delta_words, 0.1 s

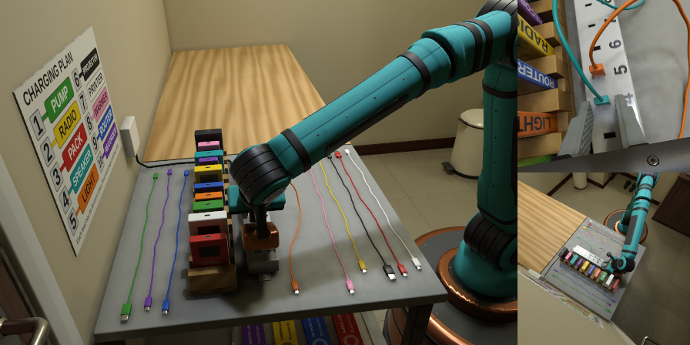R -35 543 706, -10 81 58, 99 3 13, 26. Base. Camera 1399, -2 53 85, 100 4 0

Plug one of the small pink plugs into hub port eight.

R right 3 up 29 near 14 tipaway 0 B500500500
